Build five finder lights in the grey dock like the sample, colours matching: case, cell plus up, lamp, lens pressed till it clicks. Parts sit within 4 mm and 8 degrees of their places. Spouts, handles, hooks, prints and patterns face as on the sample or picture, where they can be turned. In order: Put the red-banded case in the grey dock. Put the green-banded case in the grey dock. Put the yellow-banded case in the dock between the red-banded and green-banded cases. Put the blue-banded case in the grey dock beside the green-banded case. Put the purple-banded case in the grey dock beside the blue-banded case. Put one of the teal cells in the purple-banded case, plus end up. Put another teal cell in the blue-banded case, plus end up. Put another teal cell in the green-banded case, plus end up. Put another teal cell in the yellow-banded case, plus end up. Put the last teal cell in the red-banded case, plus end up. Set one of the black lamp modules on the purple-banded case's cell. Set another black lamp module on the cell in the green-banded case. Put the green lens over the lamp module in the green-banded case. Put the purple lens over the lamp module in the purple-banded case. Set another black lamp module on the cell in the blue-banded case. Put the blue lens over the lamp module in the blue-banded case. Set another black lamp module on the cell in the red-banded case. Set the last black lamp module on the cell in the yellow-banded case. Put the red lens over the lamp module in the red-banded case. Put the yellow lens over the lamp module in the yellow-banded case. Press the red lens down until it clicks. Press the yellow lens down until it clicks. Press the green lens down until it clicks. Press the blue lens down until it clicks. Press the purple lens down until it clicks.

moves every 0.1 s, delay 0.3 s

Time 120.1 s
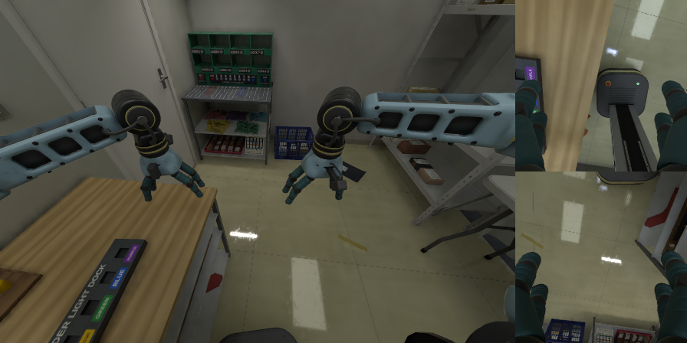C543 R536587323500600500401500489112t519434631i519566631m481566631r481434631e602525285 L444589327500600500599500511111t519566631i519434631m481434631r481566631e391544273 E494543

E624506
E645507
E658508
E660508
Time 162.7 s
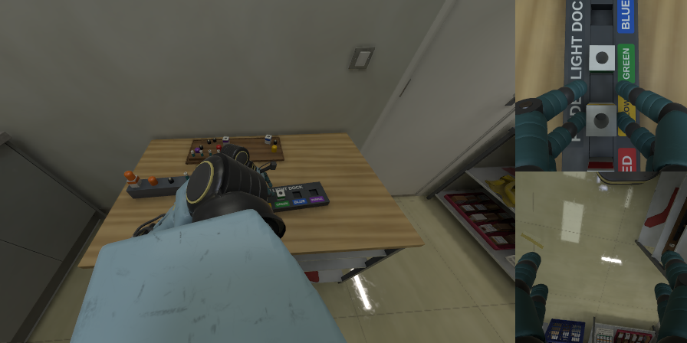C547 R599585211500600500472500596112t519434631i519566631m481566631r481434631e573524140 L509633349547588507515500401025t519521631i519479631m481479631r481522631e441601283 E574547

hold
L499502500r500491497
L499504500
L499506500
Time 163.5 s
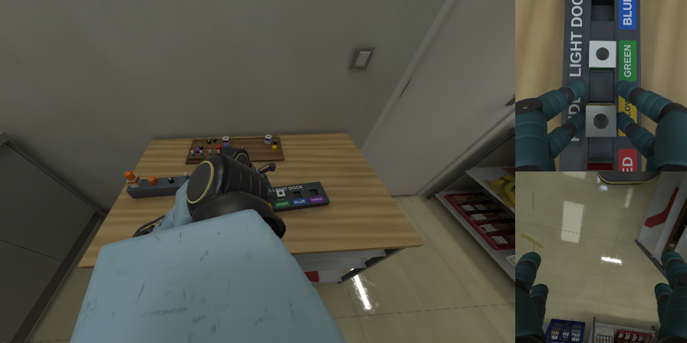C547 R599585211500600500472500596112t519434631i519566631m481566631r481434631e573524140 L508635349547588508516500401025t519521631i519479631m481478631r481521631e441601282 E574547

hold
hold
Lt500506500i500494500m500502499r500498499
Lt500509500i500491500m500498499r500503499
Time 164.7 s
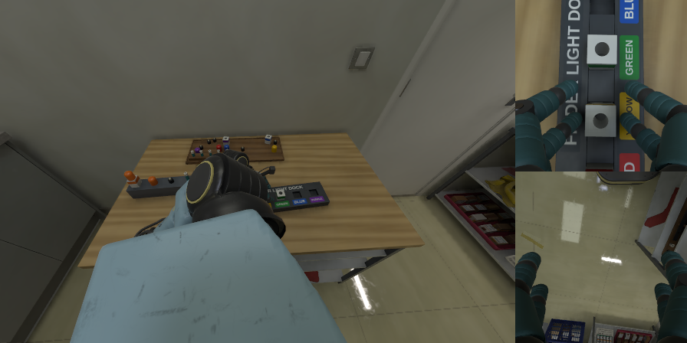C547 R599585211500600500472500596112t519434631i519566631m481566631r481434631e573524140 L508638348547588508516500401043t519530631i519470631m481471631r481529631e441601281 E574547

L500480504500499500500
L501474519501495499500
L503476537501489499500
L504482553502484498500
L505487561502481497500
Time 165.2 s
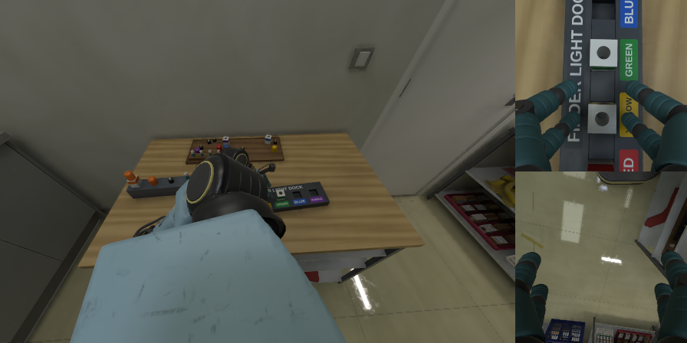C547 R599585211500600500472500596112t519434631i519566631m481566631r481434631e573524140 L508635349546588508516500401043t519530631i519470631m481470631r481530631e441601282 E574547

L505491565503480496500
L505493565504480496500
L505494565504479497500
L505496565504479497500
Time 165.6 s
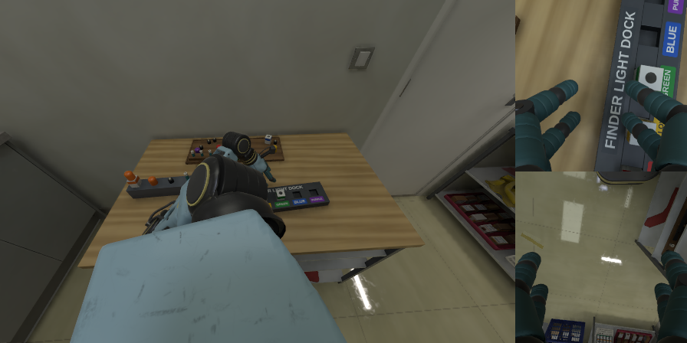C547 R599585211500600500472500596112t519434631i519566631m481566631r481434631e573524140 L510629366546587517533501406043t519530631i519470631m481470631r481530631e444604294 E574547

L505497566504479497500e521499538
L504498566504479497500e521497538
L504499566504479497500e523495537
L504500566504479497500e526494536
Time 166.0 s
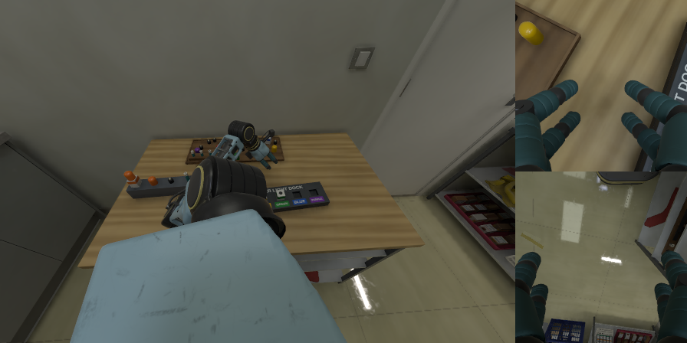C547 R599585211500600500472500596112t519434631i519566631m481566631r481434631e573524140 L512627388544584530554502416043t519530631i519470631m481470631r481530631e451606307 E574547

L505501566504479497500e528492536
L505502565504479497500
L504504565504479497500
L504505565504479497500
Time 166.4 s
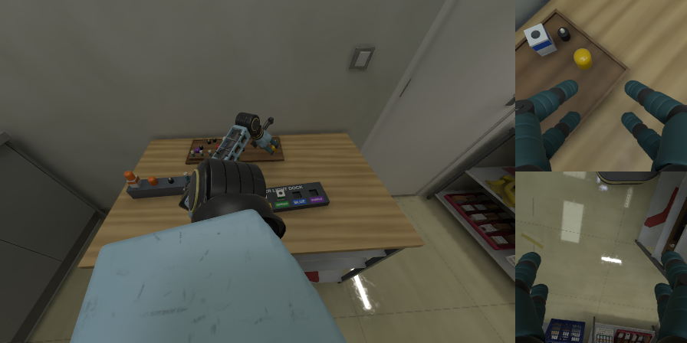C547 R599585211500600500472500596112t519434631i519566631m481566631r481434631e573524139 L513627411539582542572502431043t519530631i519470631m481470631r481530631e458604320 E574547

L504507563504480498500
L504509559504481498500
L503512547504484498500
L501513533503488499500
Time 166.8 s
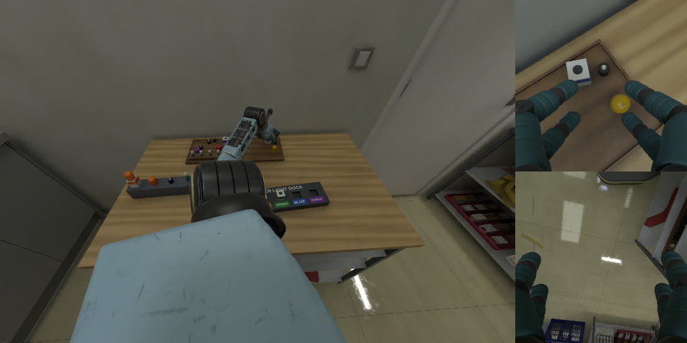C547 R599585211500600500472500596112t519434631i519566631m481566631r481434631e573524139 L515629433531579553586500449043t519530631i519470631m481470631r481530631e469600332 E574547

L500509518
L500505507502497500500
hold
L499500499
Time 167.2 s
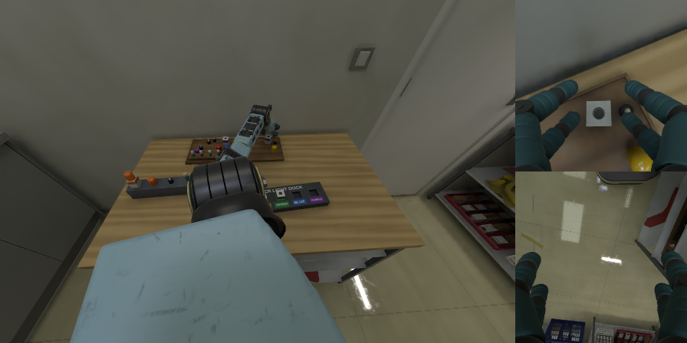C547 R599585211500600500472500596112t519434631i519566631m481566631r481434631e573524139 L516633448522577559594500465043t519530631i519470631m481470631r481530631e480593342 E574547

L499499499
hold
hold
hold
L500498498
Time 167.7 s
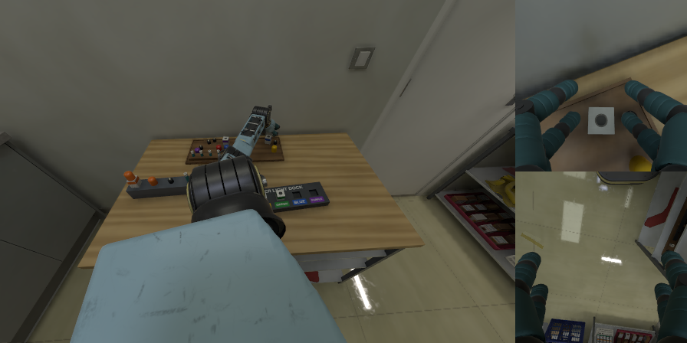C547 R599585211500600500472500596112t519434631i519566631m481566631r481434631e573524139 L516634450522576561594500466043t519530631i519470631m481470631r481530631e481592343 E574547

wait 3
L499505498
L499511498500499500500
L499515498
L499515498
L499510498
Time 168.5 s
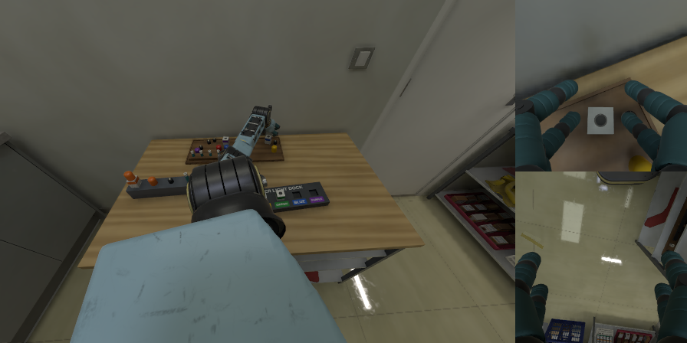C547 R599585211500600500472500596112t519434631i519566631m481566631r481434631e573524139 L516634450521576561594500466043t519530631i519470631m481470631r481530631e481592343 E574547

hold
hold
L499499499
hold
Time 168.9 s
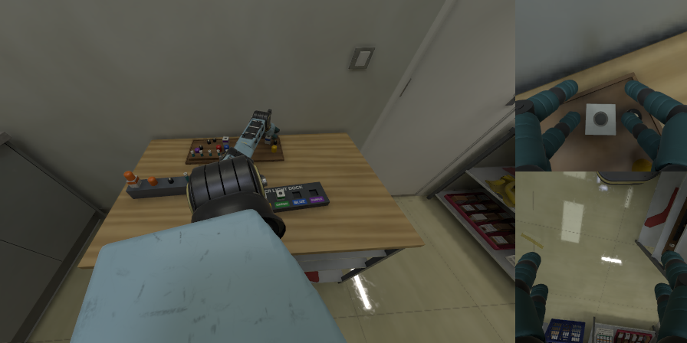C547 R599585211500600500472500596112t519434631i519566631m481566631r481434631e573524139 L516639449521577561594500467043t519530631i519470631m481470631r481530631e482593342 E574547

hold
Lt500495500i500505500m500506500r500495500
hold
Lt500495500i500505500m500506500
Lt500495500i500505500m500505500r500495500
Lt500496500i500505500r500495500
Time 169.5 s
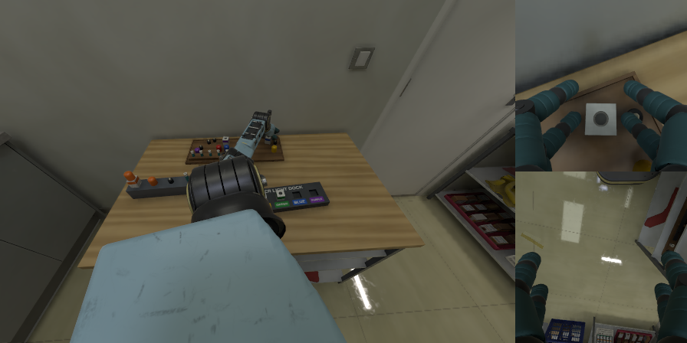C547 R599585211500600500472500596112t519434631i519566631m481566631r481434631e573524139 L516639449521577561594500467039t519528631i519472631m481472632r481528631e483593342 E574547

Lt500495499i500508498m500509498r500492499
Lt500490497i500516495m500517494r500484495
Lt500499500i500501500m500501499r500498500
Lt500502501i500496501
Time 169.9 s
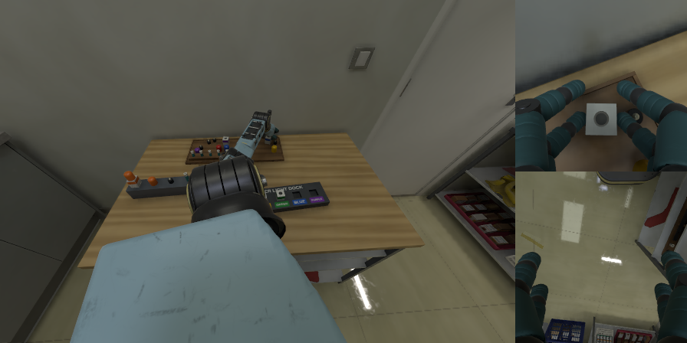C547 R599585211500600500472500596112t519434631i519566631m481566631r481434631e573524139 L516639449521576561594500467028t519522631i519478631m481478632r481523631e483593342 E574547

hold
Lm500501500
Lm500502500
Lt500501500r500497500
